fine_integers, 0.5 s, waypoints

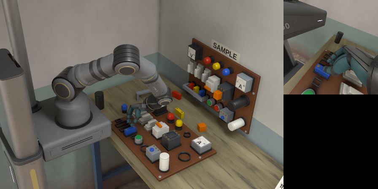R 303 -27 67, -47 -1 -88, -1 100 -1, 14, tips 14 22 104, 15 49 105, 2 50 104. Base. Camera -361 -1138 1081, 45 70 -56, 84 -54 0
30270,-2670,6720,74,-26556,130,1447,1375,2247,10380,1492,4947,10459,218,4960,10436,0,0,0

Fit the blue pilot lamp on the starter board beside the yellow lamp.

36308,12427,6493,-149,-31392,88,4967,1289,802,10467,1772,7113,10529,314,7105,10472,-26,10,0
